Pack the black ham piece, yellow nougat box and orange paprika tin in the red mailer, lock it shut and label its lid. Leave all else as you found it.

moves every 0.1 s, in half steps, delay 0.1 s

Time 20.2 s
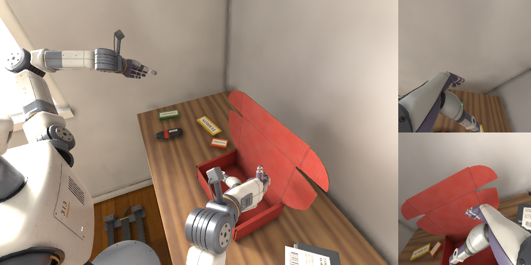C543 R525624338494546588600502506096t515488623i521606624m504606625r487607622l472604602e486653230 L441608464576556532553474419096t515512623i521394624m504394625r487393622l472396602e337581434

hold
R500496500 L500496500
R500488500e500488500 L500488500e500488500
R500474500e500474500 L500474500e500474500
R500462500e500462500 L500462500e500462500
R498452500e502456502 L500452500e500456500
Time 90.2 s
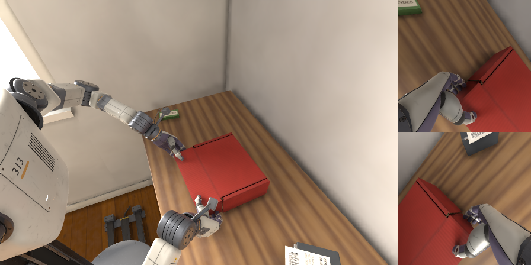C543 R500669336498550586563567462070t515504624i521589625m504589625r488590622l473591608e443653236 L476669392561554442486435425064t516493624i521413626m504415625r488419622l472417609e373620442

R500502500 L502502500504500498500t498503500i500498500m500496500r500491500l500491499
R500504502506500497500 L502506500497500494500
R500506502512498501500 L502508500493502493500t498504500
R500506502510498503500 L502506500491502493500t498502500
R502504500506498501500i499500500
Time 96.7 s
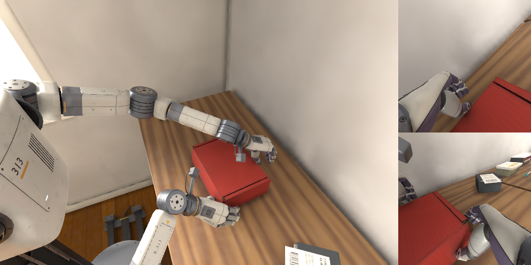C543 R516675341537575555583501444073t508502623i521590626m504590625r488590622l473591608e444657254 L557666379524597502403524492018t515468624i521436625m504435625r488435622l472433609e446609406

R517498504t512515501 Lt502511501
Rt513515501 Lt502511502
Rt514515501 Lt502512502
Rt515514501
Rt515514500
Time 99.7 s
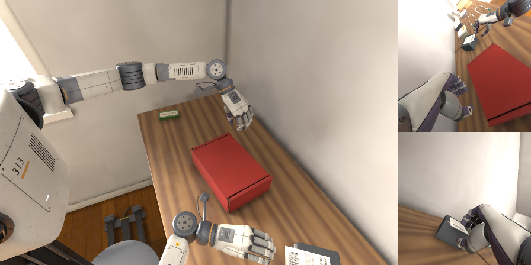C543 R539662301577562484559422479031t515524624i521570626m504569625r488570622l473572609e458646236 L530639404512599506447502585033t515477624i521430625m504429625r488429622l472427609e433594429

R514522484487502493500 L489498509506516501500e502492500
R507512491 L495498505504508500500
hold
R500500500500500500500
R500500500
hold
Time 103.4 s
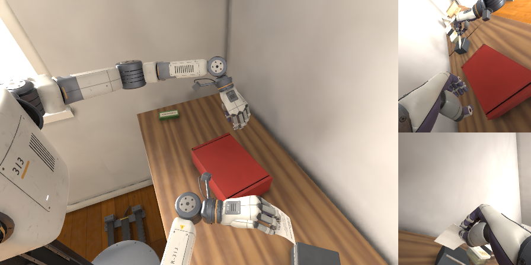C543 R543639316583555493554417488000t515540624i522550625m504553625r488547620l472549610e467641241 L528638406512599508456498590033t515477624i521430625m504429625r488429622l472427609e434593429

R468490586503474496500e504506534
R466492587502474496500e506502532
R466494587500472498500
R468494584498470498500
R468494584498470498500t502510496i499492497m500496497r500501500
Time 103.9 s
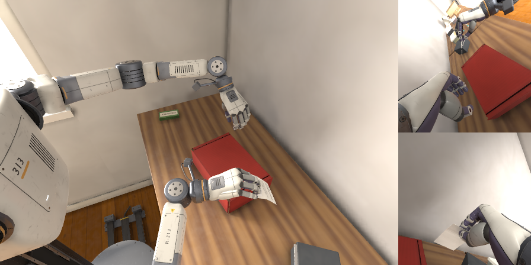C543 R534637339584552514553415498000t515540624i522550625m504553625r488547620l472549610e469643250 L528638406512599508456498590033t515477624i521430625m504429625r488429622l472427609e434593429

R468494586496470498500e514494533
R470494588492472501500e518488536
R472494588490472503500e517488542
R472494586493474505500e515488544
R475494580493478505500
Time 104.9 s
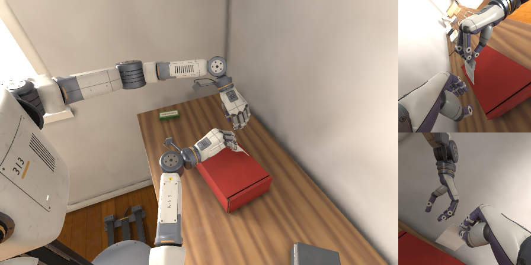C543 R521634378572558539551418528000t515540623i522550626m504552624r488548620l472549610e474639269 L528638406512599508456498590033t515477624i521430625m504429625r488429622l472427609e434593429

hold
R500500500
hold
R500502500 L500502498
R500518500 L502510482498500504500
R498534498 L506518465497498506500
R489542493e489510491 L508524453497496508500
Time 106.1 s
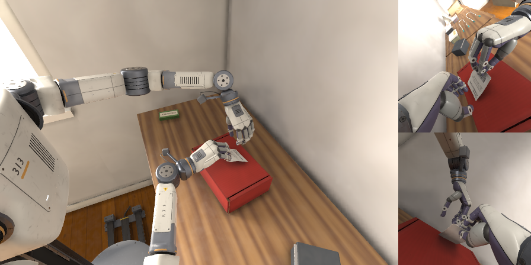C543 R516646375572558539551418528000t515540623i522550626m504552624r488548620l472549610e469643265 L529646391503600504453498588033t515477624i521430625m504429625r488429622l472427609e439597422

R483540490 L504534465498498504500
R487534493e493506493 L503534473498498502500
R492522497 L500534482
L499532488
R500500500 L499528494
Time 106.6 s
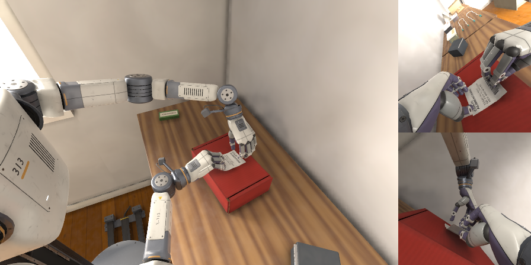C543 R512655373572558539550418528000t515540623i522550626m504552624r488548620l472549610e466646263 L530655383499600502452498588033t515477624i521430625m504429625r488429622l472427609e442601416

Rt502507498i499493497m500497499 L500522498
Rt501502499i499498499m500499499 L500512500
Rt500499500i500501500m500501500r500501500l500501500
Rt500497500i500503500m500504500r500504500l500504500 Li500499501
Rt500495500i501507501m500506500r500506500l499505500
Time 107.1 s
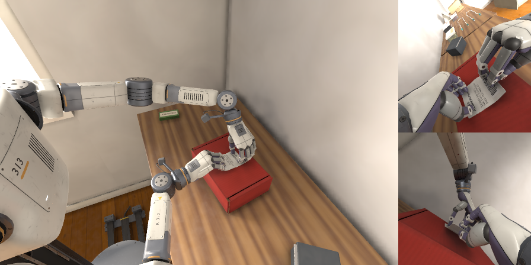C543 R512655373572558539551418528000t515539623i521551626m504552624r488549620l472549610e466646263 L530659382500600501452499588032t515477624i521431625m504430625r488429622l472427609e442604415

Rt500488501i500512500m500510501r500514501l499519501
Rt500487501i500511500m500509501l500515500 Li500498501
Rt500488500i499507499r500510501l502507499
Rt500492500l501503499
Rt499495500 Li500497500
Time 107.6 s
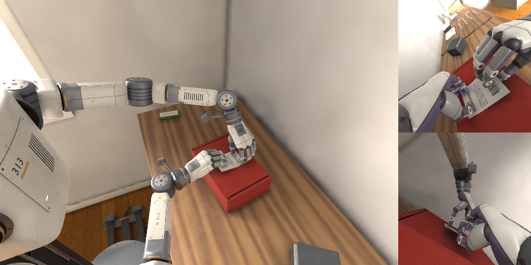C543 R512655373572558539551418528023t515526624i522563626m504563625r488563621l472566610e466646263 L530659382500600501452499588032t515477624i521431625m504430625r488429622l472427609e442604415

hold
Rt499498500 Li500496500
R496500498t499493500i500505500m500505500r500505500l500505500
R483494490
R468490482 Li500497501
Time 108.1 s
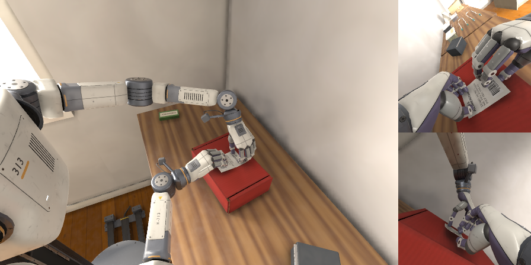C543 R512655373572557539550418528027t515523624i521565625m504565625r488566622l472568609e466646263 L530659382499600501452499588032t515477624i521430625m504429625r488429622l472427609e442604415

R457486477
R455484475t501498500i500506500m500506500r500505500l500506500 L496506500e500494504
R458482473t501501500i500505500 L483508492
R462480468t501502500 L466508484i501498501
R469474457e497500462 L453508477
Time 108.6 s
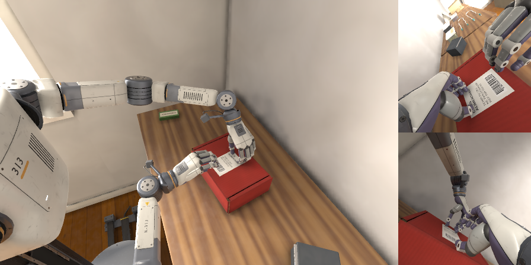C543 R502651367572558539551418528041t515517624i521573625m504573625r488573622l472576609e462648257 L529659381500600501452499587033t515477624i520429625m504429625r488429622l472427609e441603417

R478468450e505494455 L451508476
R489472457e505492459 L451508474
R494480468 L451508474i501499500
R498490484 L455508477i501499500
L462508482
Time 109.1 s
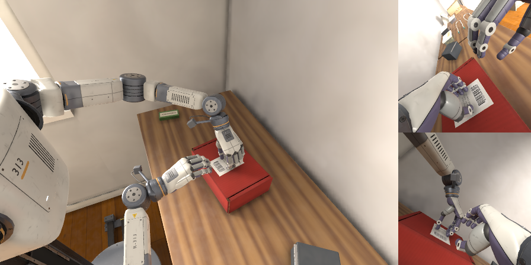C543 R496644356572558539551418528041t515519624i521574625m504575625r488574622l473577609e462647248 L518659375500600501451499587033t515477624i521429626m504429625r488429622l472427609e433605426

L475506489
Li501500500
R502500500 Li500501500
hold
R502500498t500494500i500507500m500506500r500507500l500506500 L498502500t500506500i500493500m500494500r500493500l500493500
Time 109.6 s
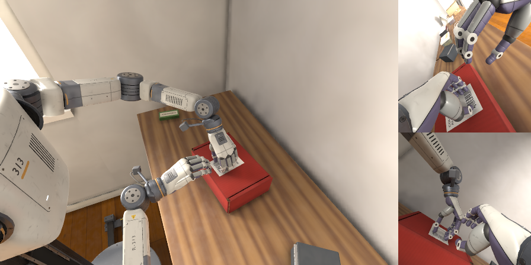C543 R496644356572558539551418528041t515519624i521574625m504575625r488574622l473577609e462647247 L513659372500600501451499587033t515477624i522429625m504429625r488429622l472427609e430605428

R505496489t500486500i500515500m500515500r500514500l500512500 L496484500t500518500i500479499m500484500r500487501l500482499
R508492479r500514500 L492462501t500518500i500475499m500484500r500487500e501476510
R511488473 L485444512i499485499m500487500r500487499e492466521
R511488471t500496500l500503499 L473438525i499498500r500492499
R512486466 L461440547i500504501l500499500
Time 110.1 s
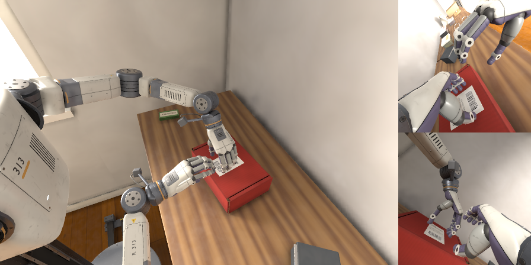C543 R498642352572558539551418528068t515506624i521588625m504589625r488588622l472589609e463645243 L511652373499600501452498588069t515494624i521406625m504413625r488415622l472410608e429601430

R514484462 L453442562l500499500
R517484460e509476457 L452444566
R517484460e511474458 L451444564i500501500
R514488466 L453446560
R509490475 L456452556
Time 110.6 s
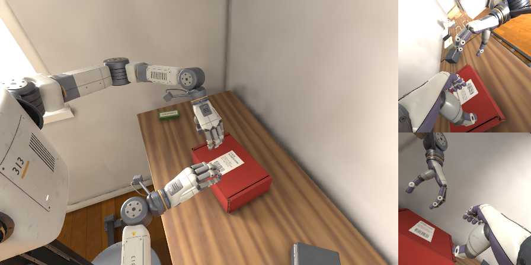C543 R501638342572558539551418528070t515504624i521589625m504589625r488589622l473590609e465640233 L499637388500600501452499587071t515496624i521410626m504411625r488410622l472408608e416595441

R508492481 L467462544
R506494483 L478476531
R505498489 L490488515
hold
hold
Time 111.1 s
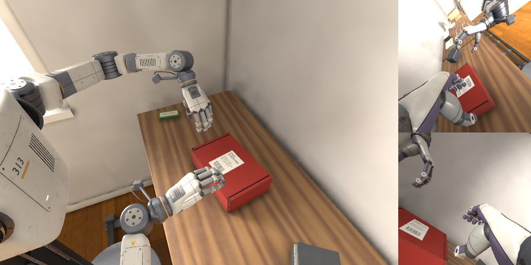C543 R503636337572558539551418528070t515504624i521589625m504589625r488589622l473590609e465637228 L491628398500600501452499588070t515496624i521411626m504411625r488410622l472408608e407591446

hold
hold
hold
hold
hold
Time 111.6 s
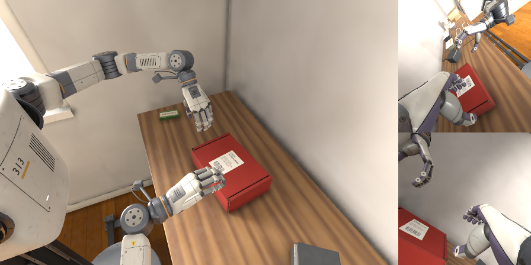C543 R503636337572558539551418528070t515504624i521589625m504589625r488589622l473590609e465637228 L491628398499600501452498588070t515496624i521411626m504411625r488410622l472408608e407591446

hold
hold
hold
hold
hold
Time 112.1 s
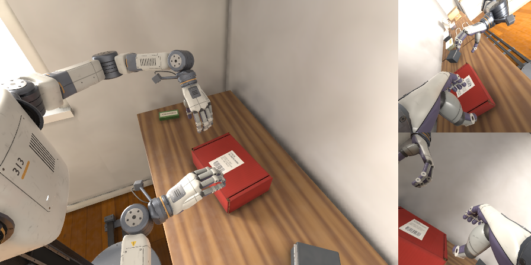C543 R503636337572558539551418528070t515504624i521589625m504589625r488589622l473590609e465637228 L491628398499600501452498588070t515496624i521411626m504411625r488410622l472408608e407591446

done
